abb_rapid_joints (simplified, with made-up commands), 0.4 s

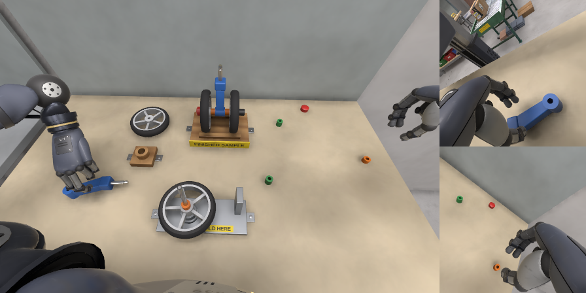R joints 81 76 -66 119 -105 74 -146, 501 -321 203, 0 0 -100, 99 16 0, 24, tips 15 27 124, 24 66 125, 6 67 125, -10 41 66, -22 39 60. L joints 43 88 -54 111 114 -104 -127, 288 416 67, 0 -1 -100, 87 49 0, 40, tips 15 -19 124, 24 -74 125, 7 -74 125, -10 -40 66, -22 -38 59. Torso joints 684. Base. Camera 123 16 527, 59 13 -80, 21 -98 0
T_ROB_R: MoveAbsJ [81.1,76.2,-65.8,118.9,-104.9,73.8,-145.8], v10, fine, tool0;
T_ROB_R: g_MoveTo 24.3;
T_ROB_R: Set_thumb [14.8,27.1,124.4];
T_ROB_R: Set_index [23.6,66.1,125.1];
T_ROB_R: Set_middle [6.1,66.6,125.3];
T_ROB_R: Set_ring [-10.0,40.6,65.9];
T_ROB_R: Set_little [-21.6,38.8,59.6];
T_ROB_L: MoveAbsJ [43.4,88.3,-54.0,111.0,114.5,-103.5,-127.2], v10, fine, tool0;
T_ROB_L: g_MoveTo 40.4;
T_ROB_L: Set_thumb [14.8,-19.0,124.3];
T_ROB_L: Set_index [24.2,-74.4,125.4];
T_ROB_L: Set_middle [6.8,-74.5,125.3];
T_ROB_L: Set_ring [-10.3,-40.1,65.8];
T_ROB_L: Set_little [-21.5,-38.4,59.4];
Set_torso [684.2];
Set_base [0.0,0.0,0.0];

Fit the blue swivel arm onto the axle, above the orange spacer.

T_ROB_R: g_MoveTo 24.2;
T_ROB_R: Set_thumb [14.7,26.9,124.4];
T_ROB_R: Set_index [23.6,66.2,125.1];
T_ROB_R: Set_middle [6.1,66.7,125.3];
T_ROB_R: Set_little [-21.4,38.8,59.7];
T_ROB_L: MoveAbsJ [41.1,87.3,-55.6,110.1,112.2,-100.4,-128.7], v80, fine, tool0;
T_ROB_L: g_MoveTo 40.7;
T_ROB_L: Set_thumb [15.0,-18.4,124.3];
T_ROB_L: Set_index [24.2,-74.5,125.4];
T_ROB_L: Set_ring [-10.5,-40.8,65.1];
T_ROB_L: Set_little [-21.2,-38.5,59.4];
